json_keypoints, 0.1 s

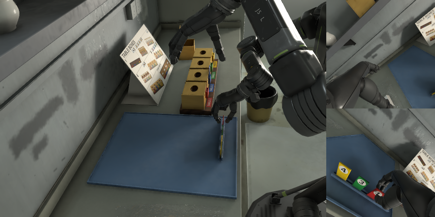R 381 21 78, 11 1 -99, 99 4 11, 16, tips 15 31 124, 24 62 125, 7 62 125, -10 40 66, -22 39 60. L 433 292 473, 0 0 -100, -100 0 0, 96, tips 15 12 123, 21 -106 124, 4 -106 125, -13 -107 122, -28 -104 102. Base. Camera 332 990 793, 24 -80 -56, -97 -23 -9
{"right": {"points": [368.0, 20.6, 197.6, 363.5, 20.6, 76.3, 399.2, 22.1, 80.3], "thumb": [15.1, 31.2, 124.4], "index": [23.6, 62.2, 125.5], "middle": [6.7, 62.1, 125.3], "ring": [-10.2, 40.3, 66.1], "little": [-21.7, 38.8, 59.6]}, "left": {"points": [432.7, 292.3, 592.6, 374.5, 292.3, 472.7, 490.5, 292.3, 472.5], "thumb": [15.0, 12.0, 123.1], "index": [21.1, -105.7, 124.2], "middle": [4.0, -106.2, 125.3], "ring": [-12.5, -106.9, 121.5], "little": [-28.1, -104.4, 102.2]}, "base": [0.0, 0.0, 0.000]}

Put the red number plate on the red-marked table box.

{"right": {"points": [368.2, 20.3, 198.0, 365.8, 20.4, 77.0, 397.3, 21.7, 80.5], "thumb": [15.1, 34.2, 124.3], "index": [23.6, 59.3, 125.5], "middle": [6.6, 59.1, 125.3], "ring": [-10.2, 40.1, 65.3], "little": [-21.4, 38.8, 59.7]}, "left": {"points": [432.6, 292.1, 592.7, 374.4, 292.3, 472.7, 490.4, 292.3, 472.6]}, "base": [-0.1, 0.0, 0.000]}
